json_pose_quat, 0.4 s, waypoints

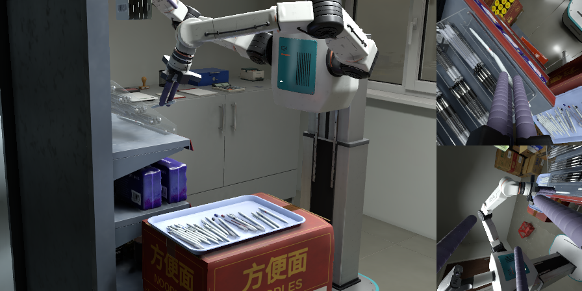R 567 -229 1417, 17 91 -37, 85 -33 -41, 116. L 688 -37 1094, 12 -42 -90, -82 47 -33, 12. Camera 1714 1500 1436, -61 -75 -25, -78 63 2
{"right": {"position": [0.567, -0.229, 1.417], "rotation": [0.448, -0.741, -0.370, -0.337], "gripper": 0.116}, "left": {"position": [0.688, -0.037, 1.094], "rotation": [0.049, 0.465, -0.856, 0.221], "gripper": 0.012}}

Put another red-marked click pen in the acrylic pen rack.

{"right": {"position": [0.566, -0.228, 1.418], "rotation": [0.447, -0.741, -0.371, -0.337]}, "left": {"position": [0.701, -0.049, 1.097], "rotation": [0.046, 0.466, -0.855, 0.224], "gripper": 0.011}}
